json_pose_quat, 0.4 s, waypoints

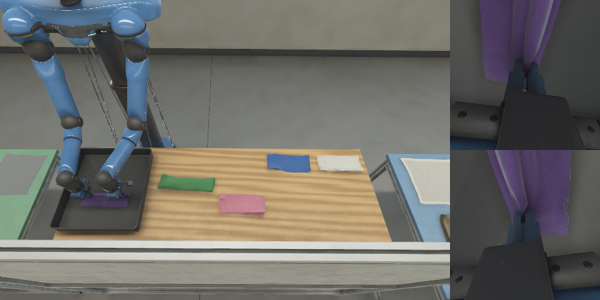R 542 -116 26, -5 0 -100, 100 0 -5, 4. L 542 59 31, -5 0 -100, -100 0 5, 9. Base. Camera 1043 609 1278, -54 0 -84, -1 100 1
{"right": {"position": [0.542, -0.116, 0.026], "rotation": [0.018, -0.709, -0.705, 0.015], "gripper": 0.004}, "left": {"position": [0.542, 0.059, 0.031], "rotation": [0.019, 0.707, -0.707, -0.019], "gripper": 0.009}, "base": [0.000, 0.000, 0.000]}

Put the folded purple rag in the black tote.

{"right": {"position": [0.538, -0.116, 0.026], "rotation": [0.018, -0.709, -0.705, 0.016]}, "left": {"position": [0.537, 0.060, 0.031], "rotation": [0.019, 0.707, -0.707, -0.020], "gripper": 0.005}}
